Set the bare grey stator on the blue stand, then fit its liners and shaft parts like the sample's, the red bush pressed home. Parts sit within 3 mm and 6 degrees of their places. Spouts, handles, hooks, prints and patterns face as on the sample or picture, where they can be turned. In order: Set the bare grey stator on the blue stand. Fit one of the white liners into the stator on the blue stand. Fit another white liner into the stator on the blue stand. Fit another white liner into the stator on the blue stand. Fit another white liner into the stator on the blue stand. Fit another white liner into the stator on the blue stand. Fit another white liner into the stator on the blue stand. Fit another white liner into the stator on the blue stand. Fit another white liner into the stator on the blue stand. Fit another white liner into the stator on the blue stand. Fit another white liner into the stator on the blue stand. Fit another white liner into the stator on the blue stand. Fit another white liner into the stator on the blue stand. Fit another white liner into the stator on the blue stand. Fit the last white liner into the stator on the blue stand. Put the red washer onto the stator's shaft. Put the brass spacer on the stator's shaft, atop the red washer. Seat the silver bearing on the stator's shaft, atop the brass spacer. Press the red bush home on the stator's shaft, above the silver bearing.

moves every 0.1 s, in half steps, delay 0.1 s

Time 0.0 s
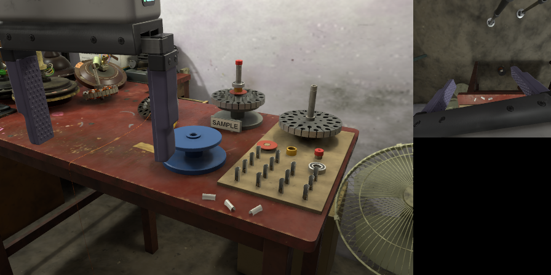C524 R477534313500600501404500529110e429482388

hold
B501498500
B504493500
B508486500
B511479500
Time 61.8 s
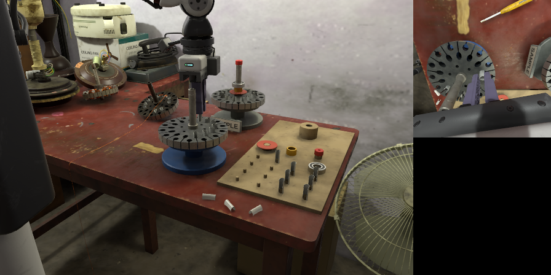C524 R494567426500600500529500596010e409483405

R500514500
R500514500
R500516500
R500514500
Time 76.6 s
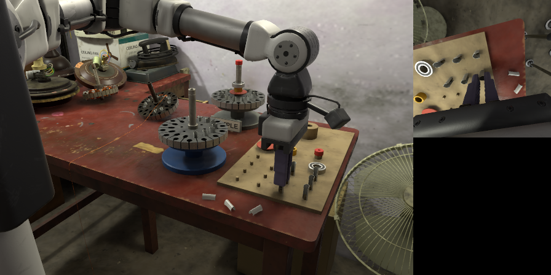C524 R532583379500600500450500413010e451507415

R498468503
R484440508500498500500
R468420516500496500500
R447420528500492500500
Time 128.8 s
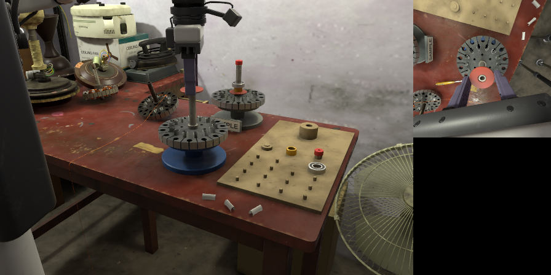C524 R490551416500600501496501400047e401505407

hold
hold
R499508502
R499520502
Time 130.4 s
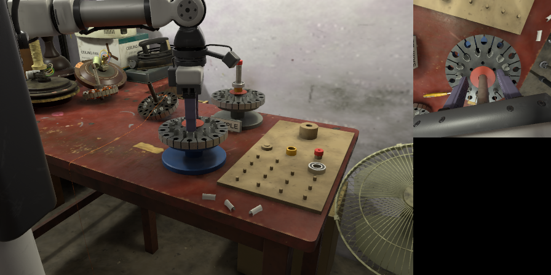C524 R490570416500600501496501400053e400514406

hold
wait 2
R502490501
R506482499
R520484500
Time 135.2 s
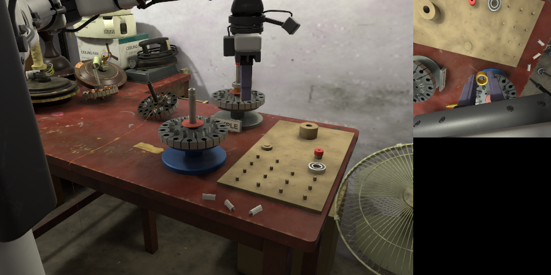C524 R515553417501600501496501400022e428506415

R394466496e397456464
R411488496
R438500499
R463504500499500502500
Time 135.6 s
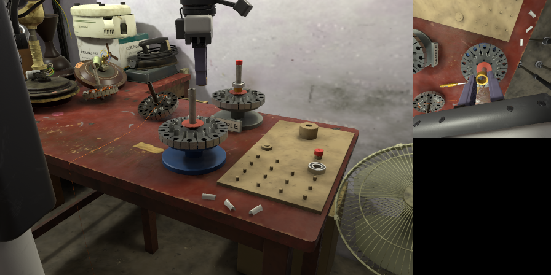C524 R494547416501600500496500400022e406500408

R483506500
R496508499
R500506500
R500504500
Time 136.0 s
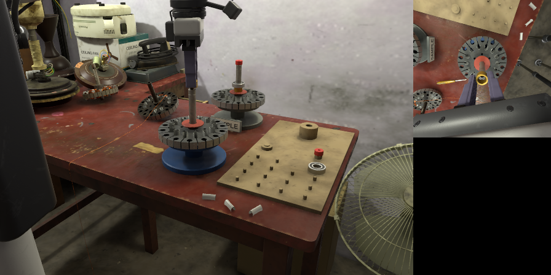C524 R490548416500600500496500400022e401501406

R500502500
hold
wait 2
R498502499502500501500
hold
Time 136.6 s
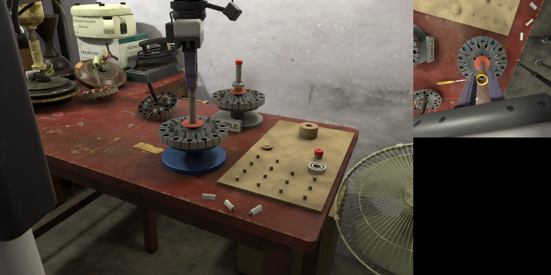C524 R490549416500600500496500400022e401501406

R498504499
R500508500
R500510500
R500508500
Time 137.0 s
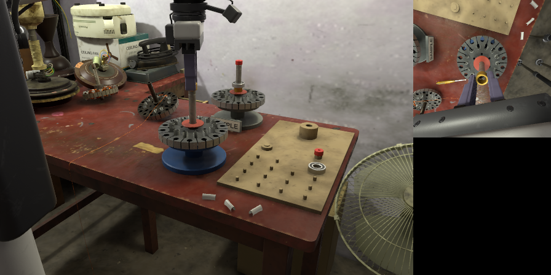C524 R490550415500600501496500400022e401501406

R499504502
hold
hold
R500500500
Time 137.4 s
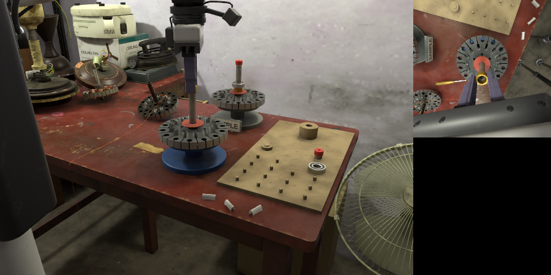C524 R490551416500600500496500400022e401502406

R500504500
R500514500
R500528500
R500544500
R499554502
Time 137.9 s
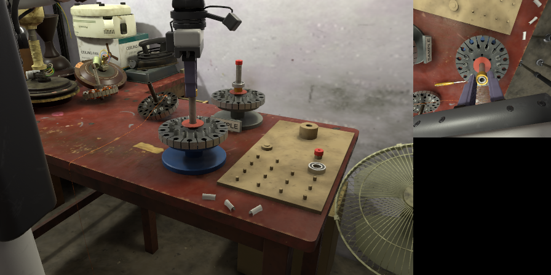C524 R490554416499600500496500400022e401503406

R499556502
R499548502
R499536502
R499520502
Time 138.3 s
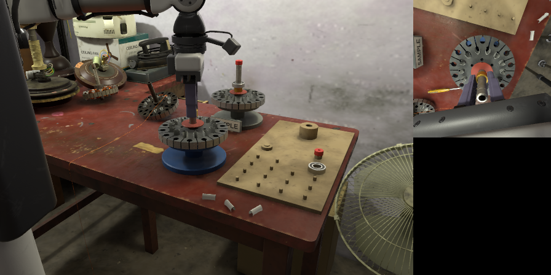C524 R490565415500600500495500400022e400508406

R499510502
R499504502500500500511
R499502502
hold
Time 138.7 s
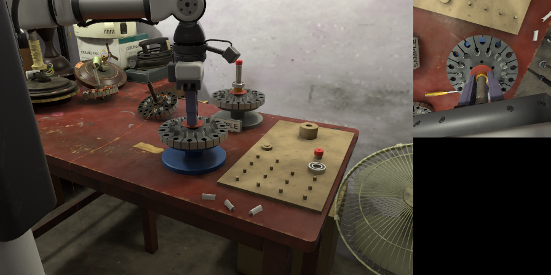C524 R490568415500600500495500400022e400510406

hold
hold
hold
hold
R500500500
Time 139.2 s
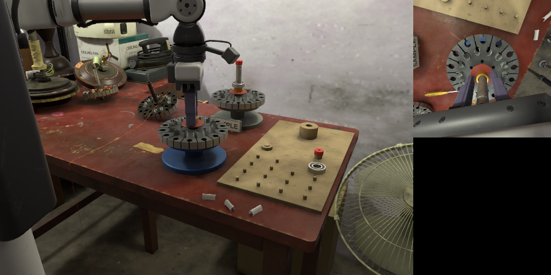C524 R490568416500600500495500400033e400510406

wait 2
R500488500
R504476498
R516476495
R532488491
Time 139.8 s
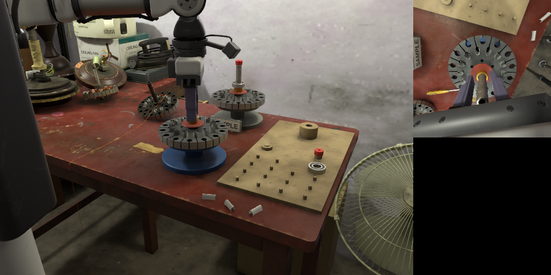C524 R491565415500600500495500400033e400509406

R558502486
R581512478500500500516e579512531
R603526472
R615536468
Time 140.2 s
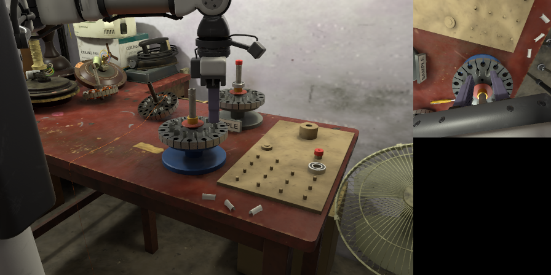C524 R505566412500600500496500400033e412508411

R622540466
R624542467
R624542467500500497500
R620542469
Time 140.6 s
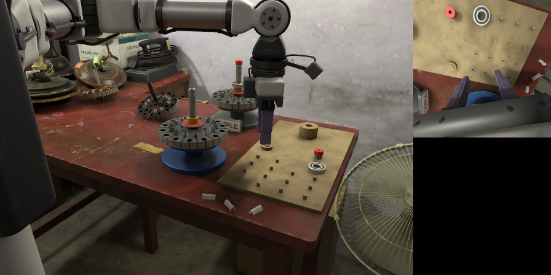C524 R530575405499600500495500400049e438512416

R606540471
R587536477
R561526485
R536516492
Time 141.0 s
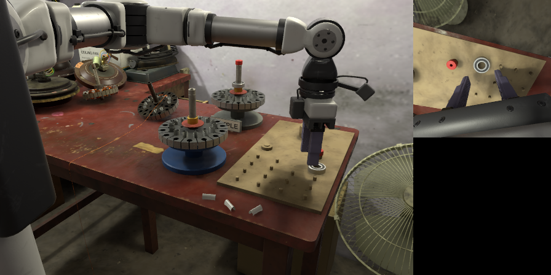C524 R551583399499600500495500400049e460516414

R515508496
hold
R500500500
hold
R500500500
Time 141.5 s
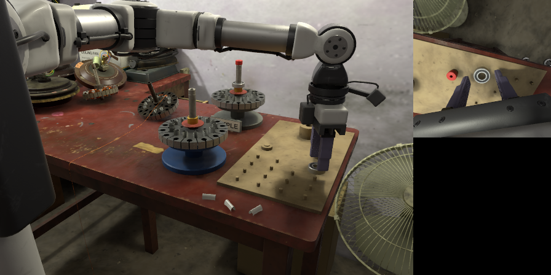C524 R554585398500600500495500400049e465518412

R499508502
R499516502e497514500
R499520502e498520499
R499518502e498516499
R499510502e497502500
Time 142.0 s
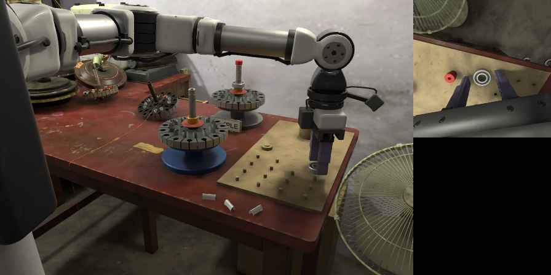C524 R554588398500600500495500400049e465520412

hold
R500500500
R500500500500500500480
hold
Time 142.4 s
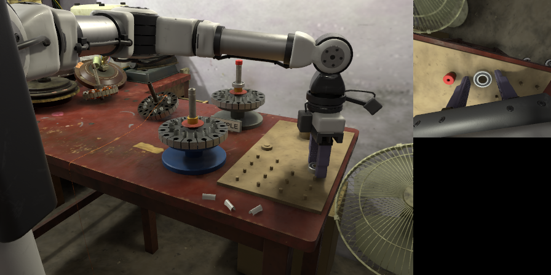C524 R554589398500600500495500400049e465520412

hold
hold
hold
hold
hold
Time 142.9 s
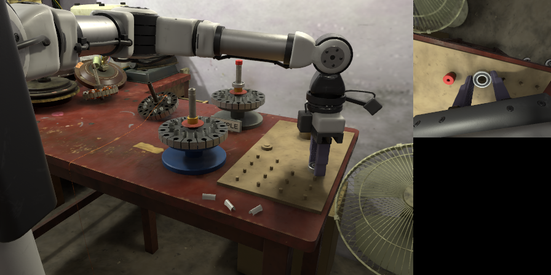C524 R554589398500600500495500400034e465520412

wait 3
R498486499
R494466501
R479440505
R460418510
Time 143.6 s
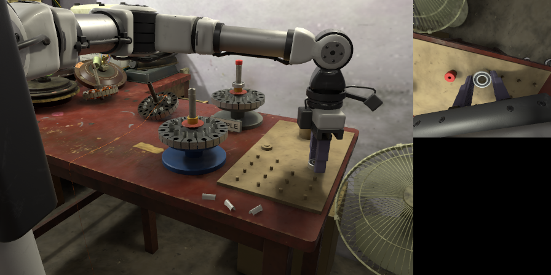C524 R553586398500600500495500400034e464519413

R433402517
R411400523
R395400527
R387402528e390460501
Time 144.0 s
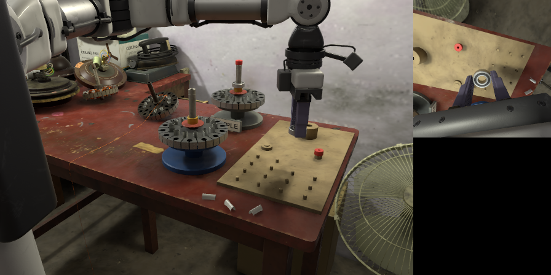C524 R540566402501600501496501400034e450509415

R383418530
R383442530
R383470530
R387488531
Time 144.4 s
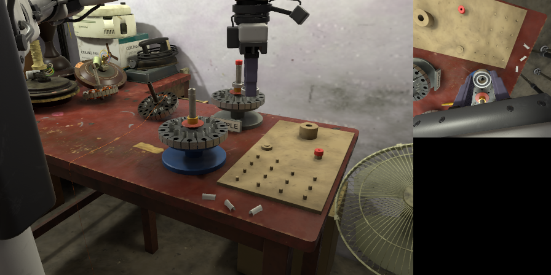C524 R516549408501600500496500400034e426502414

R400498528
R418500524
R444502516
R466504509
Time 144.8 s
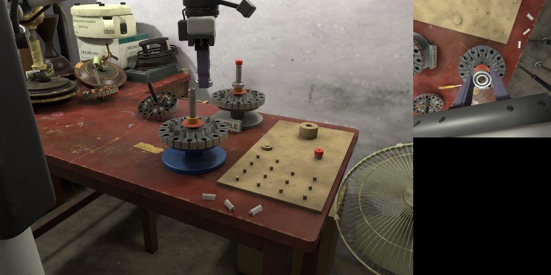C524 R495547414501600500496500400034e405503408

R485506504
R496506502
R500506500
R500504500
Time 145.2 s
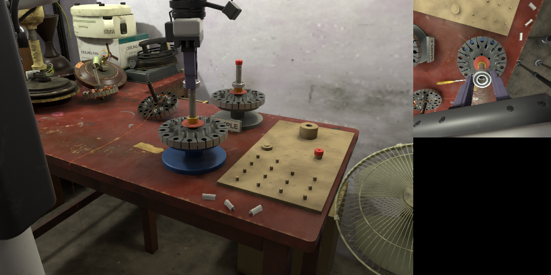C524 R490548415500600500496500400034e401504406

R500502500
hold
hold
R502500501
R500502503500500503500
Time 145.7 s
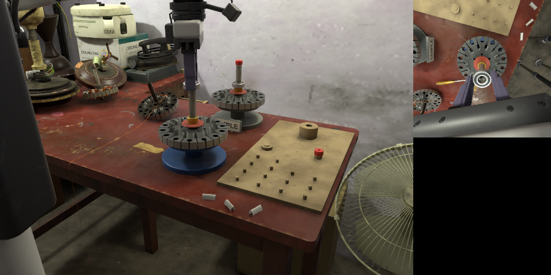C524 R490549415500600500496500400034e401504406

hold
R500504500
R500508500
R500510500
